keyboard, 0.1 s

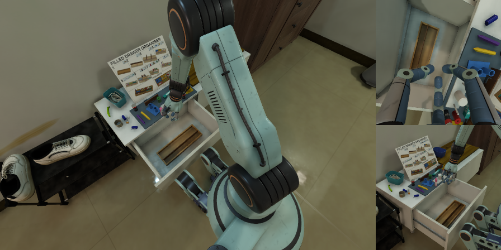R -96 710 427, -24 96 -12, -51 -2 86, 21, tips 0 -18 147, 16 9 146, -16 9 146. Base. Camera 1051, 0 89 47, 100 0 0

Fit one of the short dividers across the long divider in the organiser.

> a13 r4 w18 q1 x1
